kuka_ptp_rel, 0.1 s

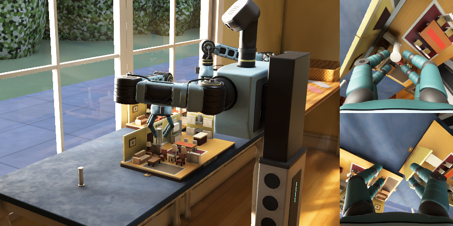R joints 86 81 -70 115 -84 104 94, 401 -361 200, 0 0 -100, -50 86 0, 57, tips 19 -36 131, 19 37 131, -19 36 131, -19 -36 131. L joints 93 27 -95 111 -90 87 -57, 395 39 106, 2 2 -100, -77 -63 -3, 24, tips 19 20 131, 19 -20 131, -19 -19 131, -19 19 131. Torso joints 643. Base. Camera -562 1486 671, 51 -82 -27, -84 -54 1

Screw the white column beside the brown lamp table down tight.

R: PTP_REL {A1 -0.26, A2 0.13, A3 -0.19, A4 0.17, A5 -0.19, A6 -0.40, A7 -0.01}
R: GRIP(56.9)
L: PTP_REL {A1 -0.27, A2 -0.94, A3 -0.19, A4 -0.72, A5 0.10, A6 -0.07, A7 12.50}
L: GRIP(23.6)
SET_torso({t1 2.6})
